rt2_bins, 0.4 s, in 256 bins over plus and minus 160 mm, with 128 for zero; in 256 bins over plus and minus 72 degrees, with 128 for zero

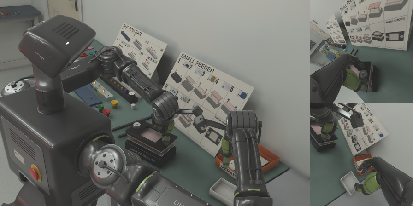R 381 -327 966, 1 0 -100, 90 43 1, 40, tips 15 19 124, 24 74 125, 6 74 125, -10 40 66, -21 40 59. L 396 -85 908, 1 0 -100, -77 -64 -1, 36, tips 16 -21 124, 24 -72 125, 6 -73 125, -10 -41 63, -22 -40 56. Base. Camera -315 -624 1563, 66 56 -50, 67 -74 5

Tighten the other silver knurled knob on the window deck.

0 128 128 128 128 128 128 149 128 128 128 128 128 128 128 128 128 128 128 128 128 128 128 128 129 126 129 126 128 206 127 119 128 128 137 128 128 137 128 128 129 131 129 129 130 128 128 128
